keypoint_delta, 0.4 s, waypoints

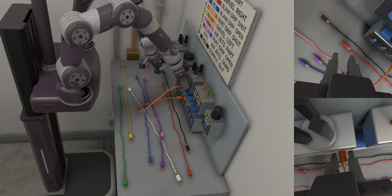R 248 706 935, 50 86 8, 17 -1 -99, 24. L 135 765 1123, 35 89 28, 62 0 -78, 24. Base. Camera 888, 6 65 76, 100 -9 0

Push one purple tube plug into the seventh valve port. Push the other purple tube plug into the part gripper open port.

R482467487499505484488504483 L497512507475507517458507499 B500500500
